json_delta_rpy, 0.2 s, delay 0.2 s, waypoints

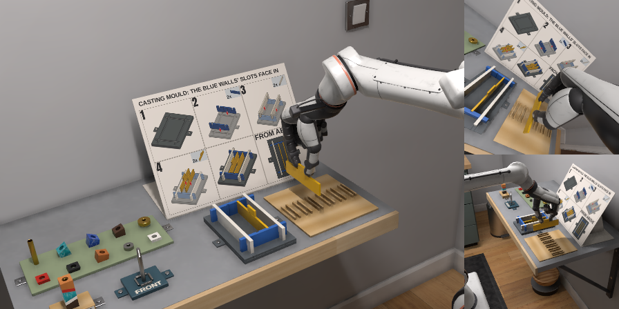R 540 69 128, 1 -1 -100, 100 -2 1, 12, tips 22 43 176, 22 91 178, 9 62 94, -14 58 84, -29 56 78. Camera -463 752 803, 79 -40 -47, -48 -87 -8

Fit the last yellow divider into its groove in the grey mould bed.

{"arm": {"position": {"x": -0.9, "y": 94.9, "z": -1.0}, "rotation": {"roll": 0.7, "pitch": 0.3, "yaw": 0.9}, "grip": 0.00, "thumb": {"thumb_x": 0.9, "thumb_y": 9.3, "thumb_z": -2.6}, "index": {"index_x": 1.3, "index_y": -10.5, "index_z": -3.0}, "middle": {"middle_x": -0.2, "middle_y": 0.1, "middle_z": 0.6}, "ring": {"ring_x": -0.3, "ring_y": 0.3, "ring_z": -0.1}, "little": {"little_x": 1.2, "little_y": -0.2, "little_z": 0.5}}}
